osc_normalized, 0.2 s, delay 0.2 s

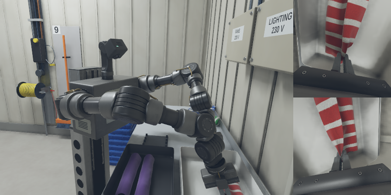R 720 -124 54, 34 15 -93, 85 38 37, 5. L 615 107 56, 21 9 -97, -89 -40 -22, 10. Base. Camera 768 -740 558, -52 82 -25, 84 54 1

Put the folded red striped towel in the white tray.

[-0.048, -0.023, -0.055, -0.007, 0.006, -0.001, 1.00, -0.050, -0.020, -0.055, -0.032, 0.072, 0.000, 0.91, 0.000, 0.000, 0.000]
